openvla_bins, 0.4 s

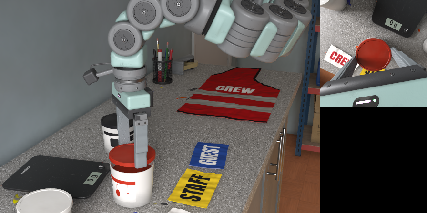R -61 96 968, 0 94 34, -38 -32 87, 100. Base. Camera 539, 0 -94 -34

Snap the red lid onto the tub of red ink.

126 134 133 113 131 121 208 128 128 128
